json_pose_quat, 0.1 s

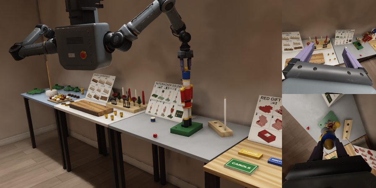R 417 -503 1232, 0 0 -100, 74 -67 0, 41. L 385 452 1428, 69 -55 -48, -62 -78 0, 94. Base. Camera -1369 -1187 1532, 84 49 -23, 49 -87 -7
{"right": {"position": [0.417, -0.503, 1.232], "rotation": [0.000, -0.913, -0.407, 0.000], "gripper": 0.041}, "left": {"position": [0.385, 0.452, 1.428], "rotation": [0.168, 0.812, -0.283, 0.481], "gripper": 0.094}, "base": [0.000, 0.000, 0.000]}

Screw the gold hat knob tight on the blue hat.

{"right": {"rotation": [0.000, -0.877, -0.481, 0.000]}}
